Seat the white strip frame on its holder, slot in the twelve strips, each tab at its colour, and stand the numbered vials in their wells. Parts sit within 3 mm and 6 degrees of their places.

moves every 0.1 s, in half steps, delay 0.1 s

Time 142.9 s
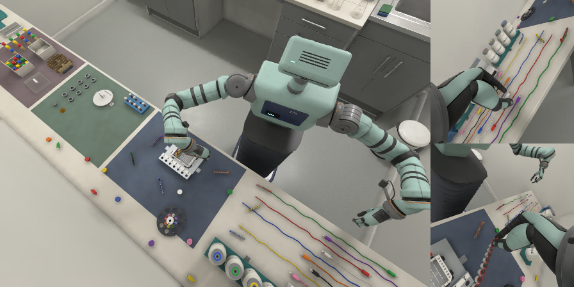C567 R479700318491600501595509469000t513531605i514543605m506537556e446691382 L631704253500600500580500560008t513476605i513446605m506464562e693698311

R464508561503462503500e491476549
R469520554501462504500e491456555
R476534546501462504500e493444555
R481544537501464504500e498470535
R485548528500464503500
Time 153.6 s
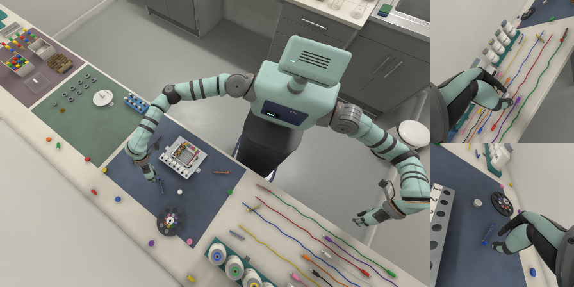C567 R418736303501600500525500403008t512525604i513554605m506537562e444685389 L631704253500600500580500560008t513476605i513446605m506464562e693698311

hold
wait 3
R503504503
R504516502
R506532501
R504546502
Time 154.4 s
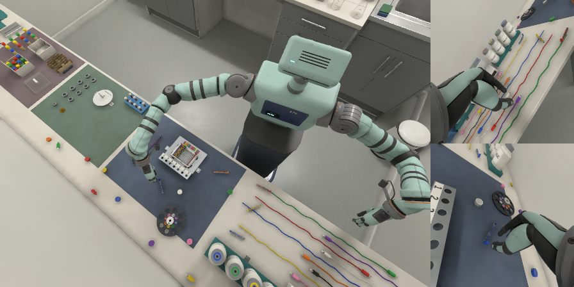C567 R419738304500600500525500403008t512525604i513554605m506537562e445686389 L631704253500600500580500560008t513476605i513446605m506464562e693698311

R501542502
R500528503
R503514503
hold
hold
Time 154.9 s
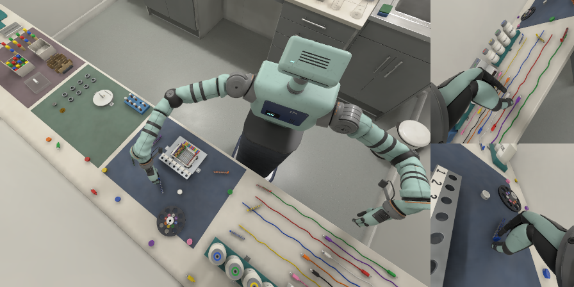C567 R419747304501600500525500403008t512525604i513554605m506537562e445691388 L631704253500600500580500560008t513476605i513446605m506464562e693698311

hold
Rt500505500i500495500
hold
Rt500505500i500495500
Rt500505500i501495500
Rt500505500i501495500
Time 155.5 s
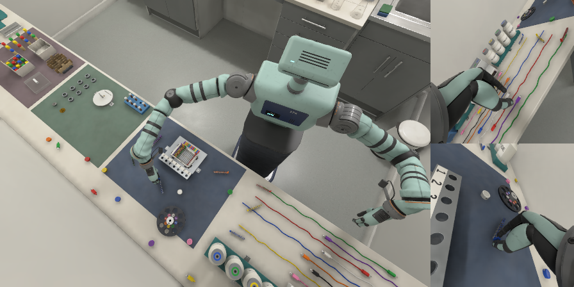C567 R419747303501600500525500403002t513529605i513550605m506537562e445691388 L631704253500600500580500560008t513476605i513446605m506464562e693698311

Rt500505500i501494500
Rt500505500
Rt500504498i500496498
Rt501506497i501494497m500500498
Rm500500497
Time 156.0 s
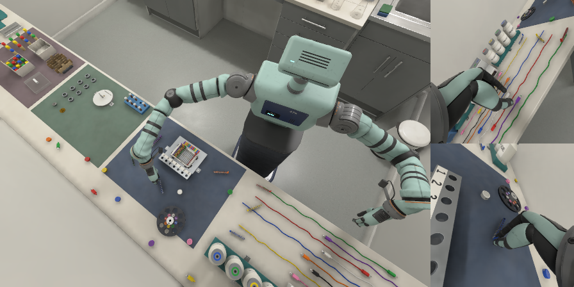C567 R419747304500600500525500403000t512533605i514546606m506537562e445691388 L631704253500600500580500560008t513476605i513446605m506464562e693698311

Rt501508498i501492498
Rm500500497
R501492502
R501484502
R501472502m500500498
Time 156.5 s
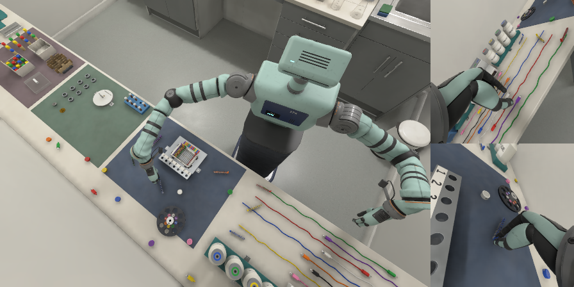C567 R419747303501600500525500403000t513533605i514545606m506537558e445691388 L631704253500600500580500560008t513476605i513446605m506464562e693698311

R500460503
R500458503501500502500
R501466502
R501478502
R501490502
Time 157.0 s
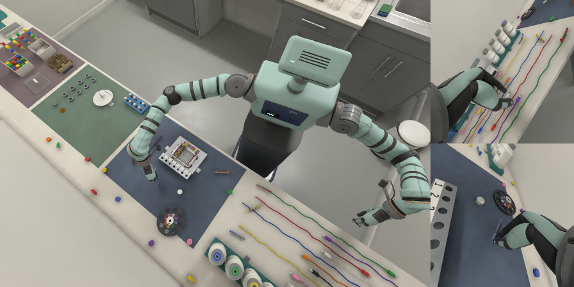C567 R419738303500600500525501403000t513533605i514545606m506537556e445686389 L631704253500600500580500560008t513476605i513446605m506464562e693698311

hold
hold
hold
R501496502e503512500
Re505532496
Re507540496
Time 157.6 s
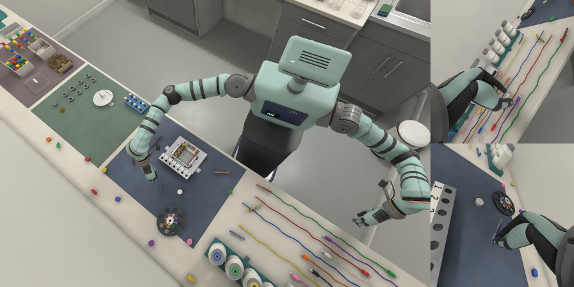C567 R419737303500600500525501403000t513533605i514545606m506537556e445687389 L631704253500600500580500560008t513476605i513446605m506464562e693698311

Re509540495
R501496502e509536492
R509486498e506518495
R521474493500502500500
R547464497497504500500
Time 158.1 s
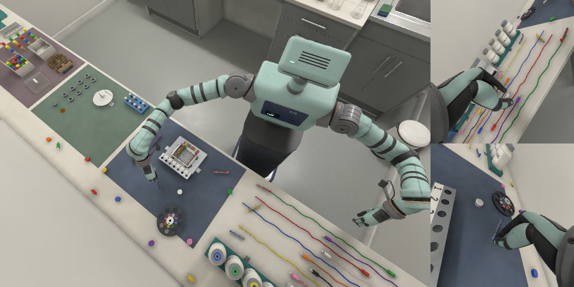C567 R419736303500600500525500403000t513533605i514545606m506537556e446696388 L631704253500600500580500560008t513476605i513446605m506464562e693698311

R572458505497508500500
R586466517496514498500
R592480530495518497500
R593492543493524498500
R586498551492530496500
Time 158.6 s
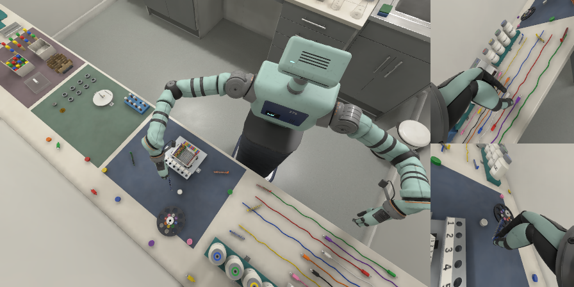C567 R438728305500600497514497401000t513533605i514545606m506537556e445689401 L631704253500600500580500560008t513476605i513446605m506464562e693698311

R575498553492534496500
R563498554492534496500
R553498555490532498500e511456548
R545500554492532499500e513464541
R535504554492534499500e514478535
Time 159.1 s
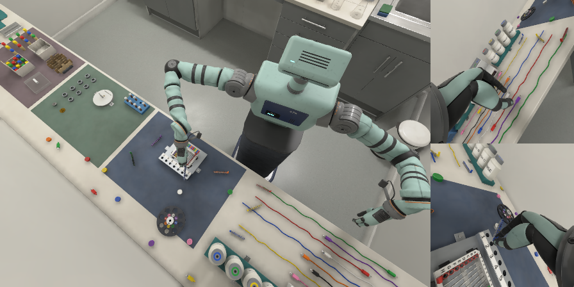C567 R458728319498599489483489402000t513533605i514545606m506537556e448675418 L631704253500600500580500560008t513476605i513446605m506464562e693698311

R529508551492534499500e511500535
R520510543493530501500e509510524
R496506542492532506500e510442502
R501510536494526505500e515352446
R518518524497516500500e508384428
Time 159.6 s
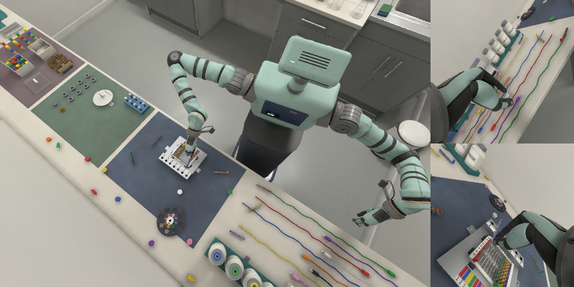C567 R463731332491598482454480413000t513533605i514545606m506537556e451668425 L631704253500600500580500560008t513476605i513446605m506464562e693698311

R515522518496516498500e500468459
R501522520494518499500e493504479
R492522522496518501500e493504479
R494526521497516503500
R497522515497512503500
